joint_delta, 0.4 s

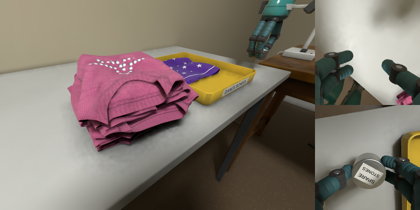R joints 86 121 -92 101 109 -64 -90, 329 -593 72, 0 1 -100, 10 100 1, 37, tips 0 -27 145, 12 26 146, -12 27 146. L joints 105 87 -60 131 -74 93 26, 386 233 207, 10 0 -100, 71 -70 7, 40, tips 0 29 146, 12 -28 147, -12 -28 147. Torso joints 422. Base. Head -37 34. Camera 172 -53 173, 66 -50 -57, -60 -80 0

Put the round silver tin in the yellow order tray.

R504505545587471477598485t500513496i500490497m500489497 L500500500500500500500501t500500500i500501500m500500500 B500500500
